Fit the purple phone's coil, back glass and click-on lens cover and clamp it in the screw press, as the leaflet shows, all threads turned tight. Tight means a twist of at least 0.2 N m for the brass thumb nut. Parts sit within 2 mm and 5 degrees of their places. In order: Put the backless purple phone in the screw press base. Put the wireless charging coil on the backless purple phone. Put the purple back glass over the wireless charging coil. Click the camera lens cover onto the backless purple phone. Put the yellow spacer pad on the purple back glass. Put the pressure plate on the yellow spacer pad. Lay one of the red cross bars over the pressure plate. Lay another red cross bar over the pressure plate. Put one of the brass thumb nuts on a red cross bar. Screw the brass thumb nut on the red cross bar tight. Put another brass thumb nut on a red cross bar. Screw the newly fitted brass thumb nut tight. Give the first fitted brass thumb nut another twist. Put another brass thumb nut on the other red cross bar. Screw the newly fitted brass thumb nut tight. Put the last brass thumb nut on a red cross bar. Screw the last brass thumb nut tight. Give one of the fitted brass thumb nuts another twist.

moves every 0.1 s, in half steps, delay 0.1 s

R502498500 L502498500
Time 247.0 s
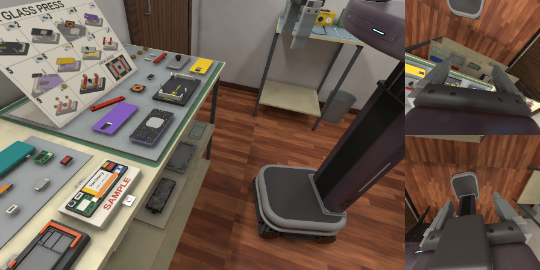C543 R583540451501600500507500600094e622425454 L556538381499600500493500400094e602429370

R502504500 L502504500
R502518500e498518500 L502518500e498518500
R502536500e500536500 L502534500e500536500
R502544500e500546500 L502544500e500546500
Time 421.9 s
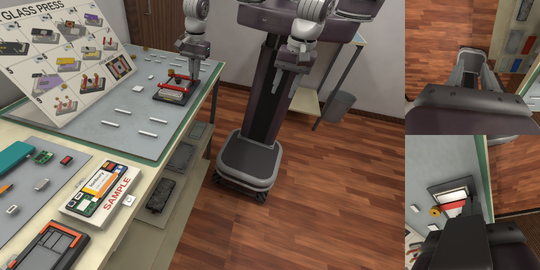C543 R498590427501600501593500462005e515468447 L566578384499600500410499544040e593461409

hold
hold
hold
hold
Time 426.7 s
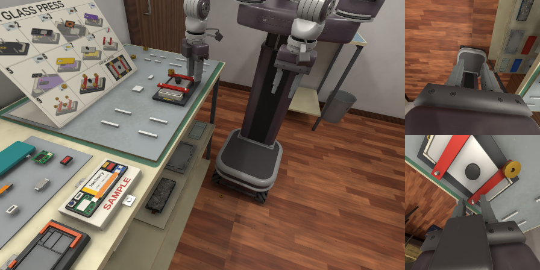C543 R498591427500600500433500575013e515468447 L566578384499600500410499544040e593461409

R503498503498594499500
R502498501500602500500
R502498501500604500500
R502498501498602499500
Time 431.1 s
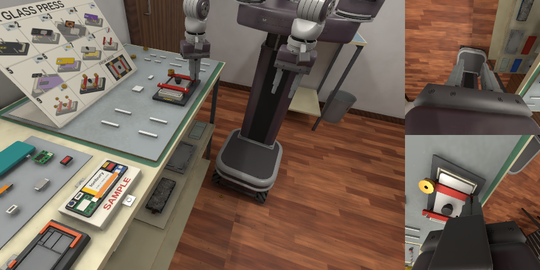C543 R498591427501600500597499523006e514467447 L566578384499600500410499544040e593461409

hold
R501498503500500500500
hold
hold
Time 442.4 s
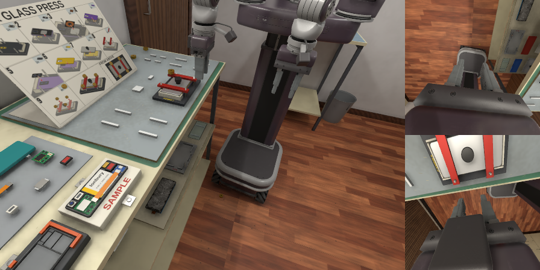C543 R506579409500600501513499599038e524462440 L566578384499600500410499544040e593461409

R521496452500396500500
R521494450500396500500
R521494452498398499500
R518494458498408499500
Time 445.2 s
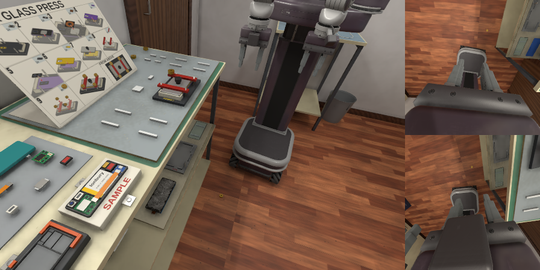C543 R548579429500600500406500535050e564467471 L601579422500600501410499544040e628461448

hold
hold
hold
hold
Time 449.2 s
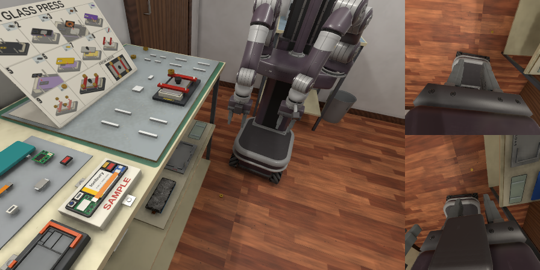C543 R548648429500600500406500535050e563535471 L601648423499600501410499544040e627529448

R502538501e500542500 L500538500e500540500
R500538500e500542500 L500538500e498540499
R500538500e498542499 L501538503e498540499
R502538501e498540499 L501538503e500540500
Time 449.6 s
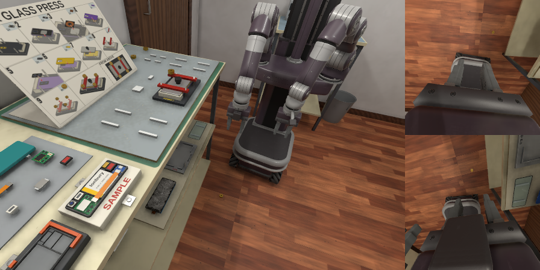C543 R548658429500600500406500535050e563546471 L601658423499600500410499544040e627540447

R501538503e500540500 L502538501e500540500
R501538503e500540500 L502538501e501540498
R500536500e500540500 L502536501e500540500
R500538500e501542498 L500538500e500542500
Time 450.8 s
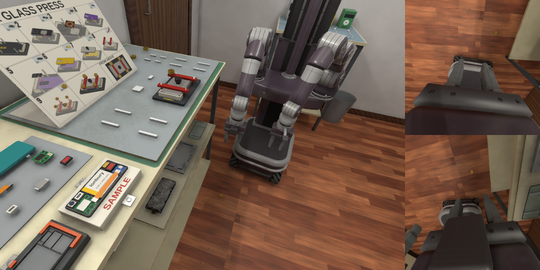C543 R548678429500600500406500535050e564566472 L601678423499600501410499544040e628560448

hold
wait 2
R500504500e500508500 L501504503e500506500
R500512500e500514500 L501510503e500514500
R500520500e500522500 L500520500e500522500
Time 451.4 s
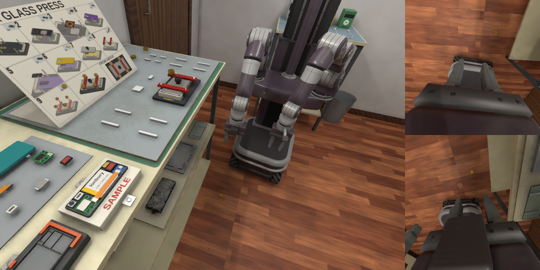C543 R548678429500600500406500535050e564567471 L601678423499600500410499544040e628561448

R502528501e500530500 L500528500e499530497
R501536503e499538497 L502538501e497538497
R500542500e498542495 L502544501e495544496
R500542500e498542495 L500542500e497544497
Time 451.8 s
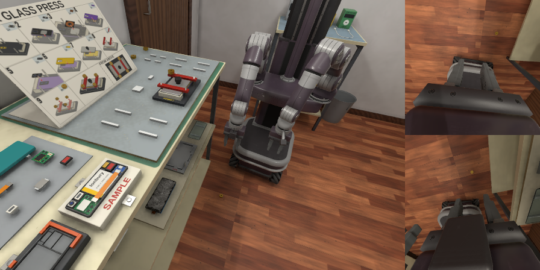C543 R548686429500600500406500535050e564575471 L601686423499600501410499544040e627569448

R502540501e499540497 L500538500e498540499
R501536503e500538500 L501536503e498538499
R501534503e500538500 L501534503e500536500
R500536500e500538500 L500536500e498538499
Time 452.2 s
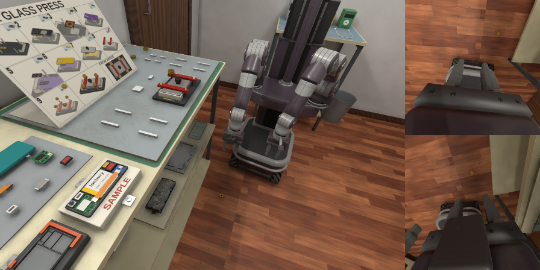C543 R548695429500600500406500535050e563583471 L601695423499600501410499544040e627577448

R500536500e500538500 L500536500e499538497
R502532501e500536500 L502532501e500536500
R501530503e500534500 L502532501e502536501
R502532501e500536500 L502534501e500538500
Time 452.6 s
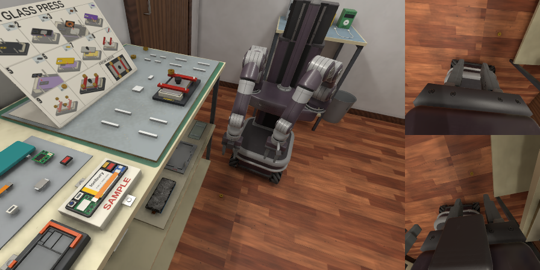C543 R548702429500600500406500535050e564591471 L601702423499600500410499544040e627585448

R500538500e498540499 L500536500e498538499
R500538500e499540497 L500536500e498538499
R499534502e500536500 L499534502e500536500
R502532501e500536500 L501534503e500536500
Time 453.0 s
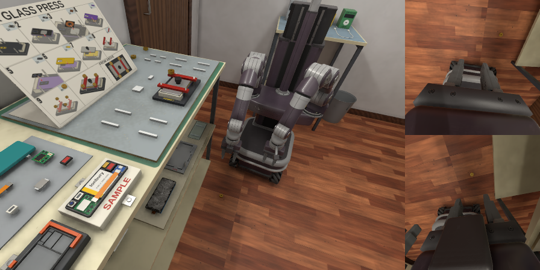C543 R548709429500600500406500535050e563597471 L601709423499600500410499544040e627591447

R502534501e500538500 L502536501e498538499
R500536500e499538497 L500538500e499540497
R499534502e498536499 L500534500e500536500
R500532500e500536500 L500532500e500534500
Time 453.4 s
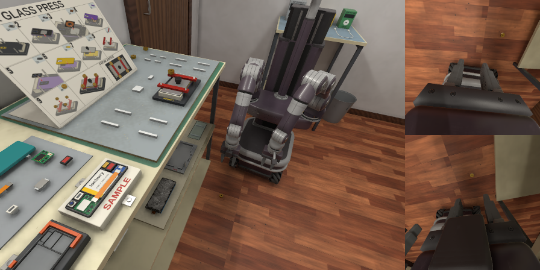C543 R548717429500600500406500535050e563605471 L601717423499600501410499544040e627599447

R502534501e500536500 L502532501e500536500
R502534501e500536500 L502534501e500536500
R502534501e500536500 L500534500e500536500
R500532500e500536500 L500534500e500536500
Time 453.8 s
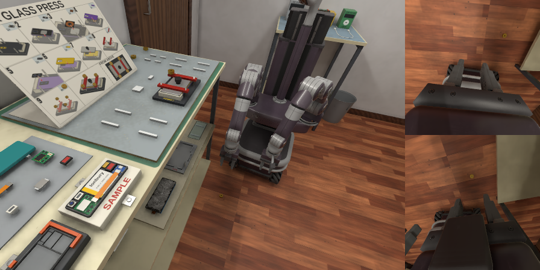C543 R548726429500600500406500535050e564615471 L601726423499600500410499544040e627609447

R499534502e500538500 L500534500e500536500
R500536500e500538500 L500534500e500538500
R500534500e500538500 L501534503e500538500
R500534500e500536500 L501536503e500538500
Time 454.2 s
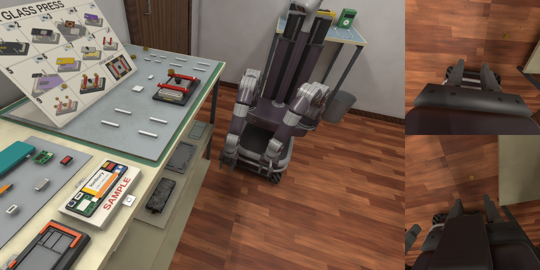C543 R548734429500600500406500535050e564623471 L601734423499600501410499544040e627616448

R500534500e500538500 L500536500e498538499
R502538501e501540498 L500536500e499540497
R502534501e500536500 L500534500e500536500
R499528502e500532500 L500530500e502534501
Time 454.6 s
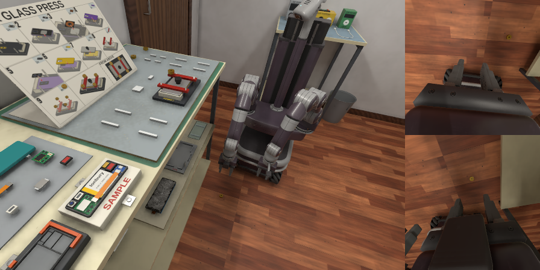C543 R548741429500600500406500535050e564629471 L601741423499600501410499544040e627622447

R500520500e500528504 L500522500e503528503
R500512500e501518503 L500510500e503516503
hold
hold
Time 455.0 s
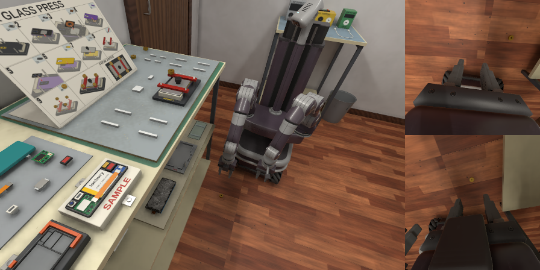C543 R548746429500600500406500535050e564634471 L601746423499600501410499544040e628628448

hold
hold
hold
R502508501500500500492
R503522503
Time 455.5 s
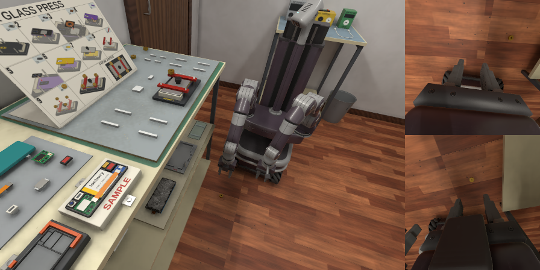C543 R548746429500600500406500535046e564635471 L601746423499600500410499544040e628628448

R504542506
R504560506
R506576507
R507586509
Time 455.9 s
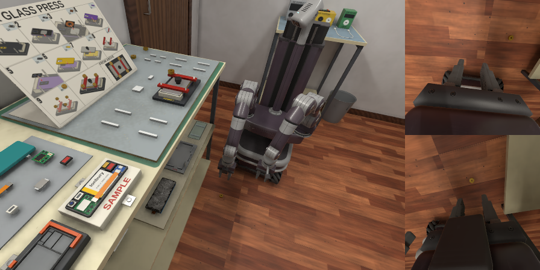C543 R549754430500600500406500535042e563640469 L601746423499600500410499544040e628628448

R507592509
R507592509
R505588508
R505582508
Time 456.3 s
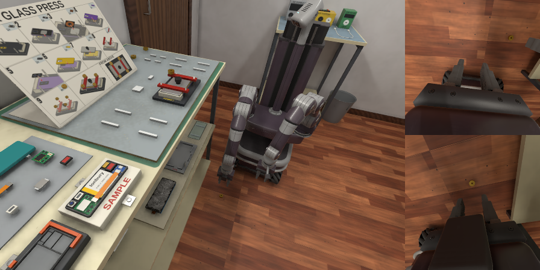C543 R550774432500600500406500535042e561654463 L601746423499600500410499544040e628628448

R504574506
R503566503
R502550501
R502534501
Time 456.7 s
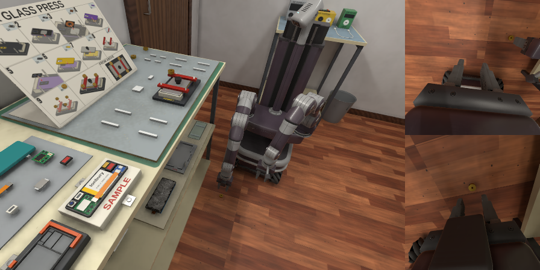C543 R551792434500600500406500535042e561671460 L601746423499600500410499544040e628628448

R500522500
R499514502
hold
R500500500
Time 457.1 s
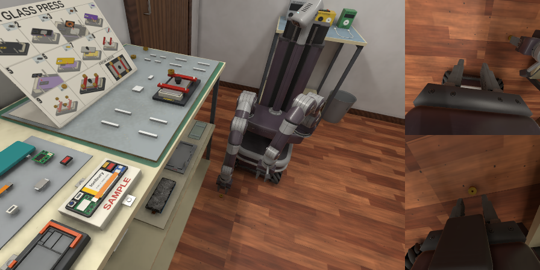C543 R551796434500600500406500535042e561674460 L601746423499600500410499544040e628628448

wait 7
R498498499
hold
hold
hold
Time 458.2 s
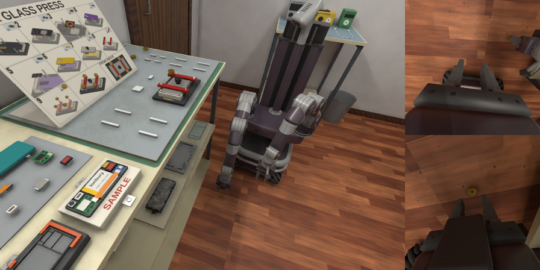C543 R551796434500600500406500535042e560674460 L601746423499600500410499544040e628628448

R500506500500500500497
R500514500
R500526500
R499534497
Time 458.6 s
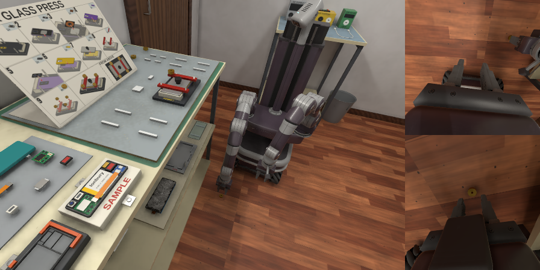C543 R551798434500600500406500535039e560676460 L601746423499600500410499544040e628628448

R500542500
R500542500
R500540500
R501534498
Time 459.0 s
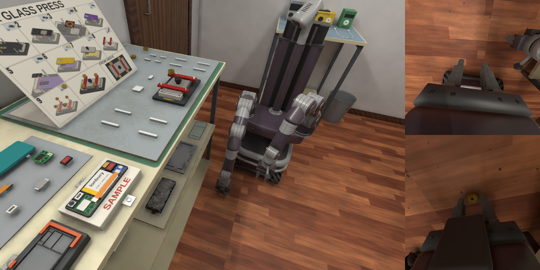C543 R551809433500600500406500535039e560687460 L601746423499600500410499544040e628628448

R500524500
R500516500
R500508500
R500504500
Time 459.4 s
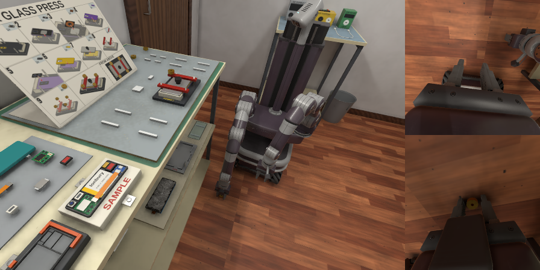C543 R551813434500600500406500535039e561692461 L601746423499600500410499544040e628628448

hold
R500502500500500500461
hold
R500502500
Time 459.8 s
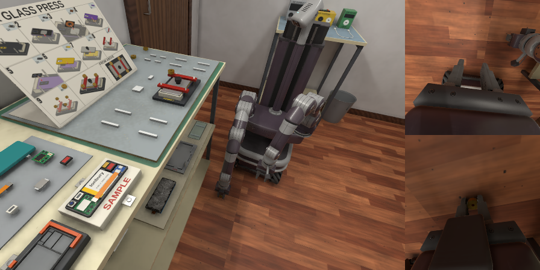C543 R551813433500600500406500535024e561692461 L601746423499600500410499544040e628628448

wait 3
R500494500
R500480500
R500450500
R500422500
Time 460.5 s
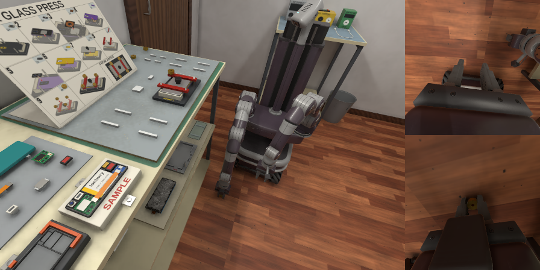C543 R551810433500600500406500535024e560687460 L601746423499600501410499544040e628628448

R500396500
R500374500
R501362503
R501356503
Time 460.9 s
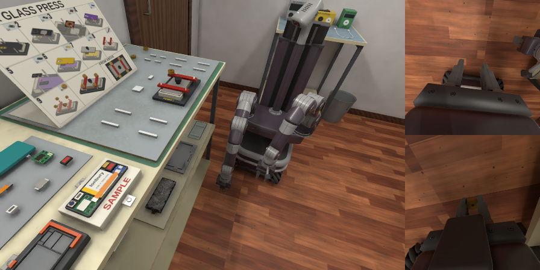C543 R551787433500600499406500535024e561663462 L601746423500600501410499544040e628628448

R501354503
R501356503
R501370503
R501390503
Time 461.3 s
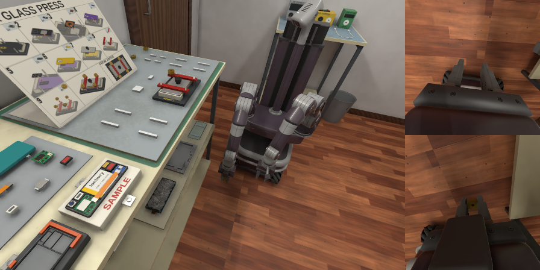C543 R551761433500600499406500535024e563643468 L601746423500600501410499544040e628628448

R500420500
R500448500
R500474500
hold
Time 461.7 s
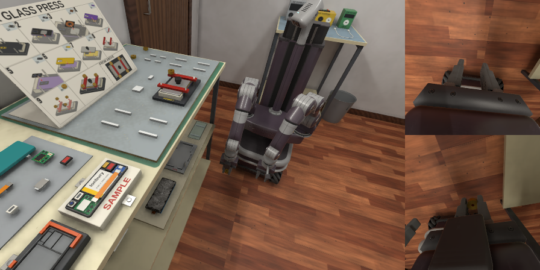C543 R551743433500600500406500535024e566630474 L601746423499600501410499544040e628628448

hold
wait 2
R501492503 L502494501
R501484503e500488500 L502486501e500488500
R500478500e499480497 L500478500e499480497
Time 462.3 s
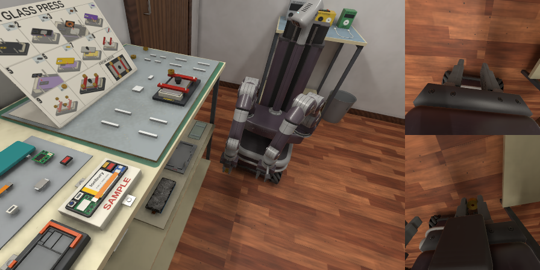C543 R551742434500600500406500535024e566629475 L601745423499600500410499544040e628627448

R500472500e499474497 L500472500e497474497
R500468500e501470498 L500468500e498470499
R500460500e501462498 L500460500e498462499
R502454501e501456498 L501456503e498456499
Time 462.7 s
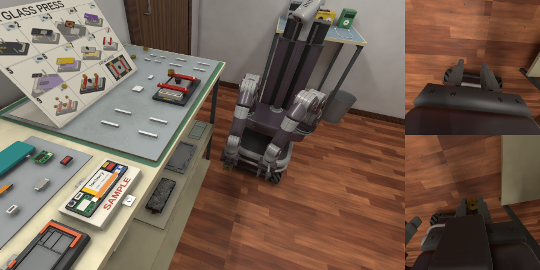C543 R551735433500600500406500535024e566622474 L601739423499600500410499544040e628620448

R502450501e500452500 L501450503e500452500
R500444500e501450503 L500444500e502448501
R500442500e501448503 L500442500e503448503
R500446500e501450503 L502446501e502452501
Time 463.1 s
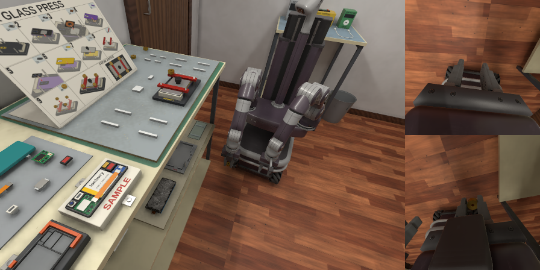C543 R551724433500600500406500535024e566611475 L601727423499600500410499544040e628609449

R499450502e500454500 L502450501e500454500
R500452500e500454500 L502454501e498456499
R502454501e501456498 L500456500e498458499
R502456501e501458498 L500456500e498458499
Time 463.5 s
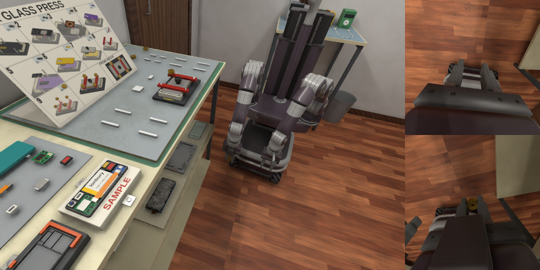C543 R551714433500600500406500535024e566601475 L601717423499600500410499544040e629599449

R500454500e500456500 L499454502e500456500
R500452500e500456500 L501452503e500456500
R500454500e500456500 L502456501e498458499
R500454500e500458500 L500456500e499458497
